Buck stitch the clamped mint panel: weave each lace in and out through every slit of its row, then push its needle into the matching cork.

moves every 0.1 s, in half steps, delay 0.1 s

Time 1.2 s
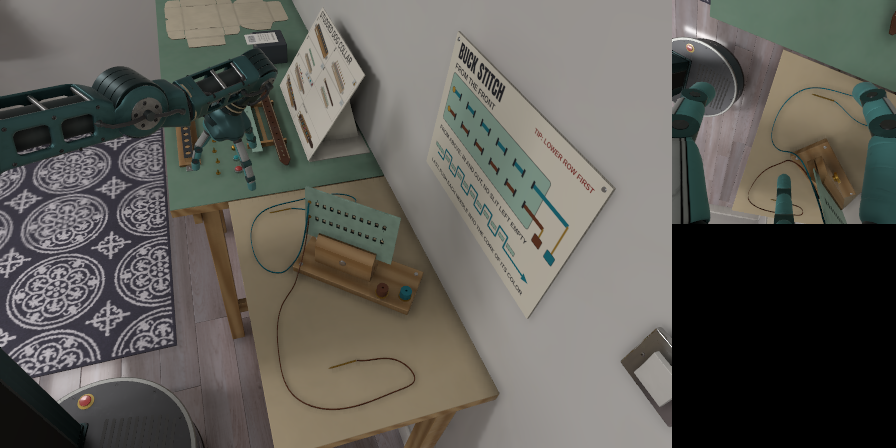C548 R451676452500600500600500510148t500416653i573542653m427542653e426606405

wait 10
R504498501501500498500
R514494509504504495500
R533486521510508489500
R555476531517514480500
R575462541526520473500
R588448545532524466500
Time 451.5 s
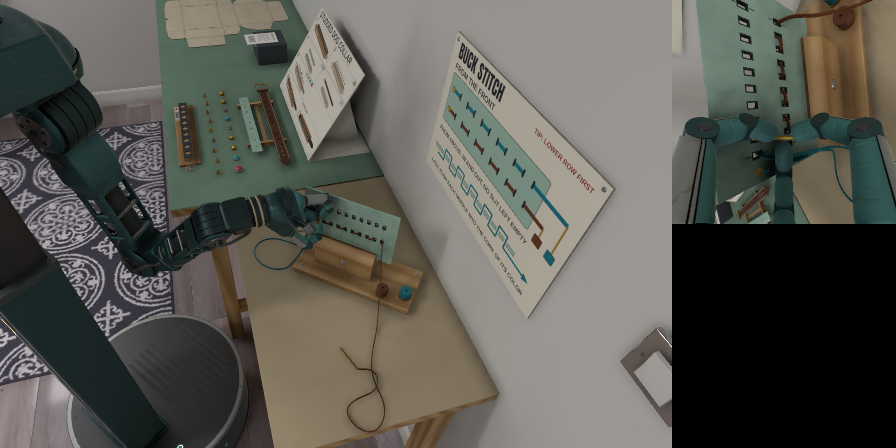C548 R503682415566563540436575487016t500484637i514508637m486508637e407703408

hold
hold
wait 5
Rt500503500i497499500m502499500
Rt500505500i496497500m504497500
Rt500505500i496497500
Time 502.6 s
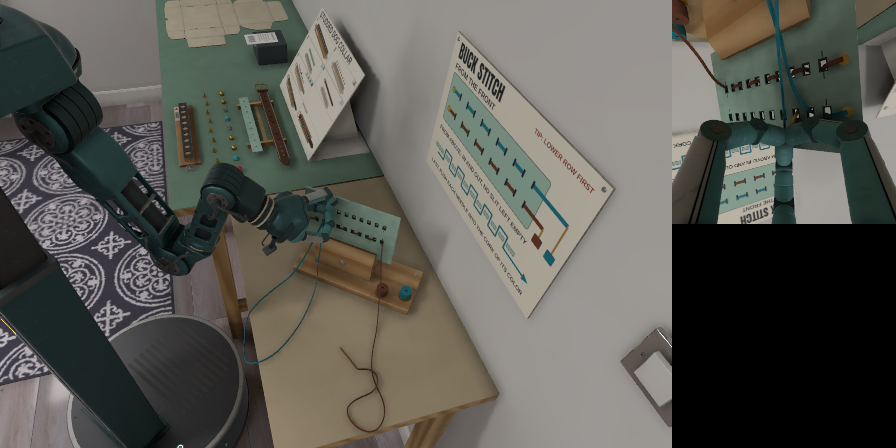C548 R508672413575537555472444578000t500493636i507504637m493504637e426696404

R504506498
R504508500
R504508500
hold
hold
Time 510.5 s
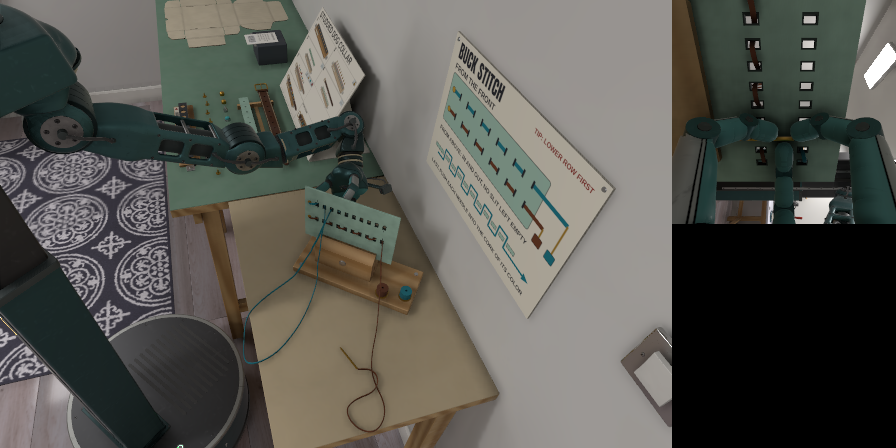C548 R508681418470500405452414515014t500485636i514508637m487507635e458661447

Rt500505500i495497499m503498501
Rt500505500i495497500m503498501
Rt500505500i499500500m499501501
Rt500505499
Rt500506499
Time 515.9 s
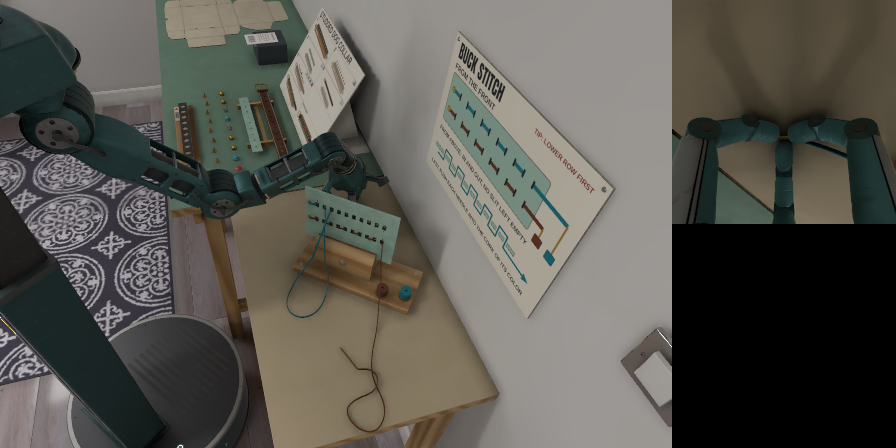C548 R519723466500600500428500431014t500484637i513507636m487508636e445682433

Rt500501500
R500492500
R500480500500496500500
R500478500500484500500
R496486500500472500500
R494490499500458500500
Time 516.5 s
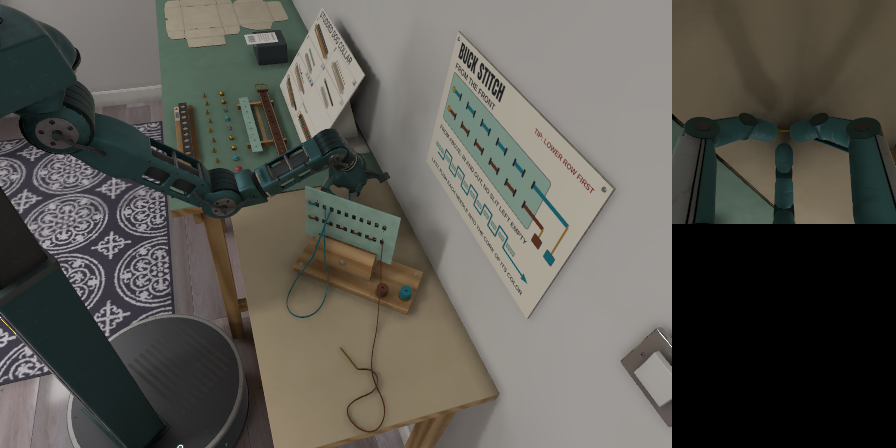C548 R519720466500600500431500427016t500483637i514508637m485508636e446681433

R496490502500448500500
R496490502500440500500
R494490501500438500500
R494488501500438502500
R494488501500440502500
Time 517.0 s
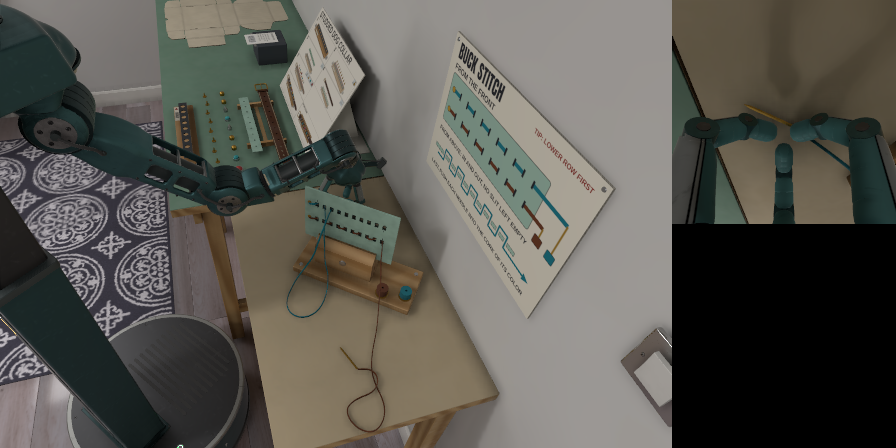C548 R517717466501600500473500404016t500483637i514508637m485508636e451677432

R494490501500446500500
R494492501500456500500
R496494500500468502500
R498494500500478502500
R500498500500488500500
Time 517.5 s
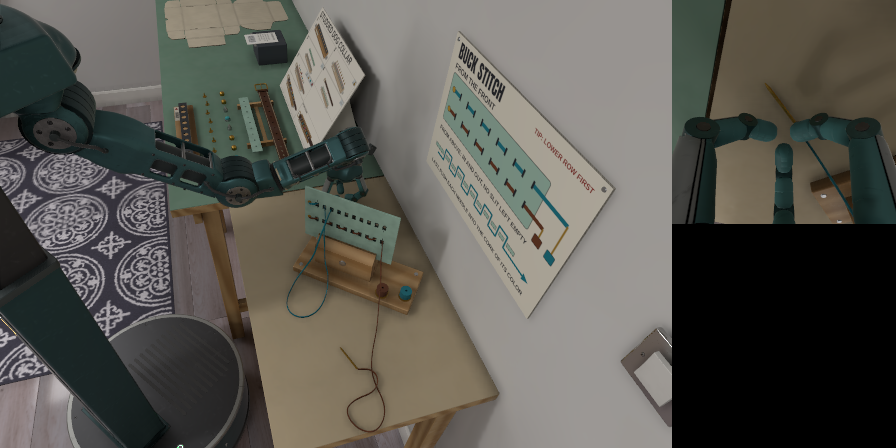C548 R516715466501600500518500402016t500483637i514508637m485508636e456671432

hold
hold
R505510507
R511522511
R511528513
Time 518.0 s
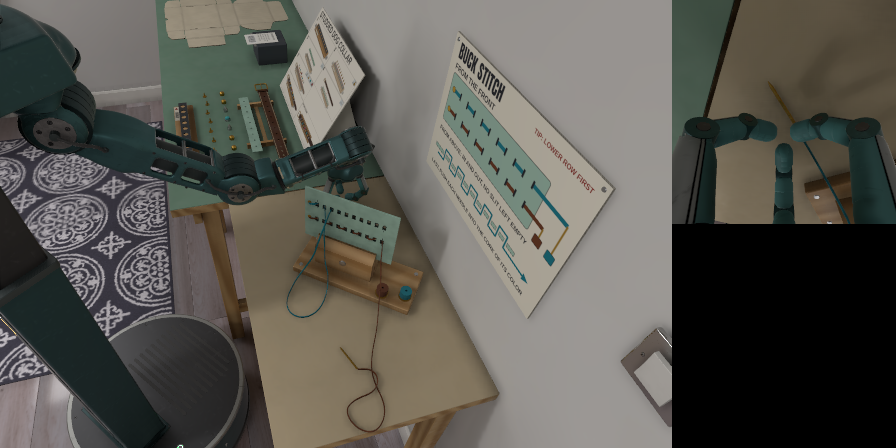C548 R516715467501600500523500403016t500483637i514508637m485508636e457669433

R509528511
R505524507
R502520500
R499512492
R497506488
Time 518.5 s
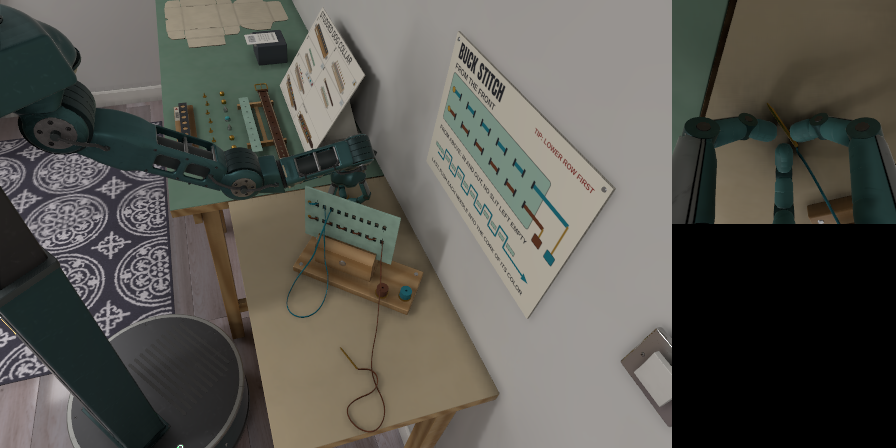C548 R518722469500600500523500403016t500483637i514508637m485508636e458667434

R495504487
R497504492
R498504496
R498504498
hold
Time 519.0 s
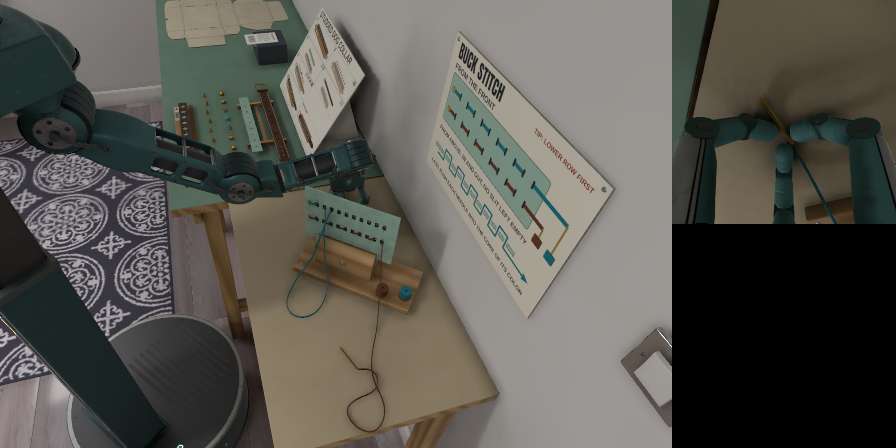C548 R517723467501600500523500403016t500483636i514508636m486508636e457669432

hold
Rt500505500i496498500m504498500
hold
Ri496498500m504498500
Rt500504500i496498500m504498500
Rt500504500i496498500m504498500
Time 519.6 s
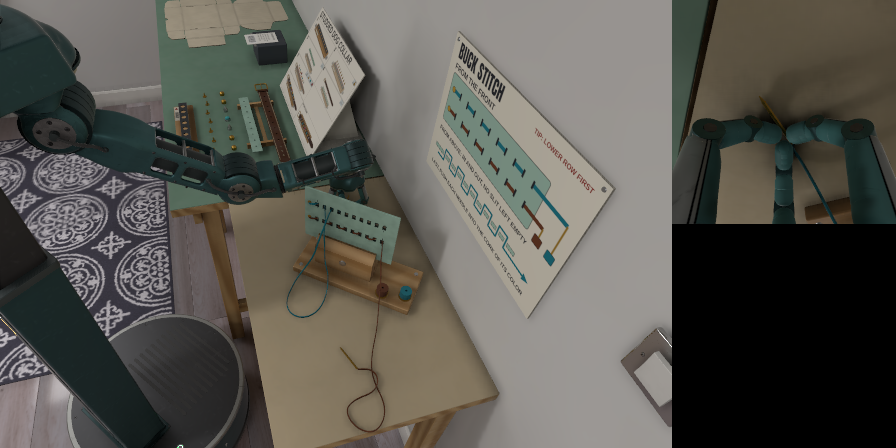C548 R517723466501600500523500403007t500488636i510506636m489506636e457669432

Rt500504500i496498500m504498500
Rt500505500i501500500m504498500
Rt500505500m505497500
Rt500502498i496498497m503498497
Rt500502497i493496496m504498496
